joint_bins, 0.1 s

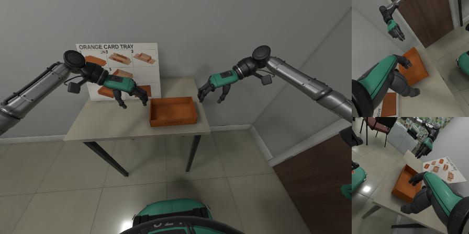R joints 68 57 -57 87 117 -75 -66, 513 -207 146, 2 18 -98, 4 98 18, 72, tips 15 3 125, 24 91 126, 7 90 125, -10 41 66, -21 39 59. L joints 64 45 -50 89 105 -76 -56, 516 123 144, 1 -17 -99, -2 99 -17, 73, tips 15 -3 125, 24 -91 125, 6 -91 125, -10 -40 67, -22 -39 60. Torso joints 242. Camera 137 -9 490, 64 -8 -76, -10 -99 1

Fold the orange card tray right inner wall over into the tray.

128 129 128 129 128 128 129 193 128 128 128 128 128 128 128 128 128 128 128 128 128 128 128 128 128 128 129 128 128 128 195 128 128 128 128 128 128 128 128 128 128 128 128 128 128 128 128
